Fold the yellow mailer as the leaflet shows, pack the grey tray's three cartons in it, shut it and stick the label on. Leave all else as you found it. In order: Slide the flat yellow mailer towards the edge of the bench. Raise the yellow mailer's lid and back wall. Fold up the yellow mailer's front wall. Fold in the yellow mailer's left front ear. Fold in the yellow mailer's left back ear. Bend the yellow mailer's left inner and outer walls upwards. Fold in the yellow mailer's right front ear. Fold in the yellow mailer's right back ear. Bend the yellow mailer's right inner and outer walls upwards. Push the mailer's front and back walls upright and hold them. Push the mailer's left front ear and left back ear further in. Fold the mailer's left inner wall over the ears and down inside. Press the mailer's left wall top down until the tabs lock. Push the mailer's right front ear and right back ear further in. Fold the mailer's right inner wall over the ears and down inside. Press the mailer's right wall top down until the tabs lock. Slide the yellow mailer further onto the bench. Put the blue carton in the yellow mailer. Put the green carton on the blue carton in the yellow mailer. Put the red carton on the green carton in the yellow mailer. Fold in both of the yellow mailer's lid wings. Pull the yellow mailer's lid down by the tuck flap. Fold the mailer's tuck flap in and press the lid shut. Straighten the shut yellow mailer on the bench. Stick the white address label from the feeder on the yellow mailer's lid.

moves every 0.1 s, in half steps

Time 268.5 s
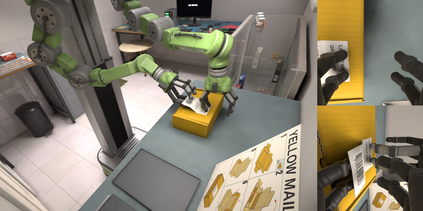C537 R523607402575547453539412475024t518475645i518515645m482516645r482477645e400588433 L549612387509599494586489450069t518543646i518458647m482458647r482542646e498550453

Ri500484494
Ri500492498m500492498r500510498 Li500495501
Rt500502501i500500502m500500502r500503500 Li500495501
Rt500498502i500505504m500503503r500498502
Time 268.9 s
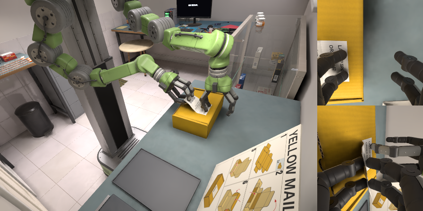C537 R523607402575547453539412475000t518486644i518502641m482504642r482489643e400588433 L549612387509599494586489450070t518543646i518457647m482457647r482542646e498550453

Rt500496502i500507503m500505503r500495502 L496524505
Rt500498502i500504503m500503503r500498502
Ri500502502m500502502r500498501
Ri500502501m500502501r500499501 Li500494501
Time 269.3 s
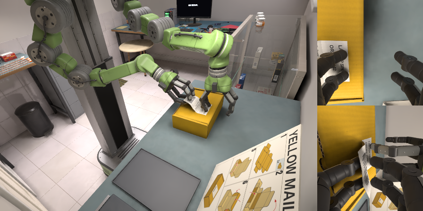C537 R523607402575547452539412475008t518484646i518507645m482508645r482487645e400588433 L549612387509599494586489450069t518543646i518458647m482458647r482542646e498550453

Ri500501501m500501501
hold
R503500500 Lm500496500
Rm500501500 Li500493501
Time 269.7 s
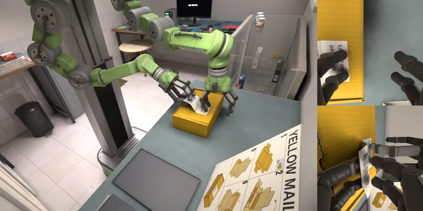C537 R523607402575547452539412475008t518484646i518509646m482509646r482486646e400588433 L549612387509599494586489450069t518543646i518458647m482458647r482542646e498550453

Ri500501500r500499501
hold
Lm500496501
hold
